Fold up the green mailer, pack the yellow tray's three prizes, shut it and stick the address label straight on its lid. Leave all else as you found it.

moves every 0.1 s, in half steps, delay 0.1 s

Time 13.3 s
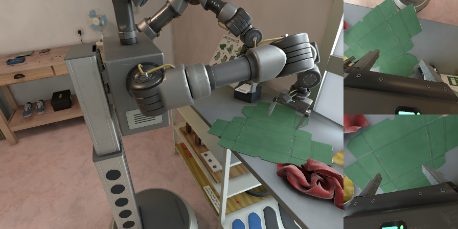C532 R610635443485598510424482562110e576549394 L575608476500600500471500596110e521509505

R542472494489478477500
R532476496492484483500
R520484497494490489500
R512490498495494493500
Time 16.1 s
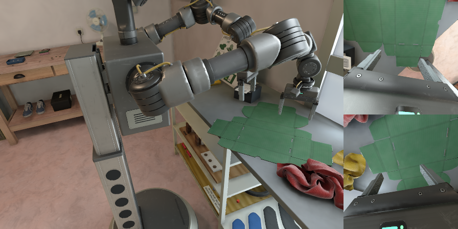C532 R619629442500600500413500550100e574542401 L579619473508600495439501421101e533530520

L504514497498426502500
L504514497498426502500
L502516498499426504500
L504516497499424504500e506512483
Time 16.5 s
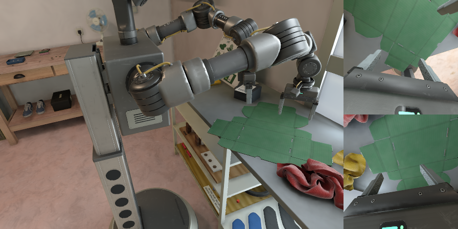C532 R619629442500600500413500550100e574542402 L579621472507600497485498401101e535535519

L502516498499424504500e503506479
L504514497499424504500e504510483
L501516496499426504500e506514483
L503516495499426506500e503510481
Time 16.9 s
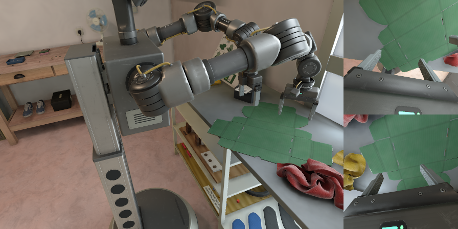C532 R619629442500600500413500550100e574542402 L580624472505600499536498407101e536538516

L502518498499426506500e505516481
L501516496499426504500e504512483
L501514496499436504500e503510490
L502510498499450504500
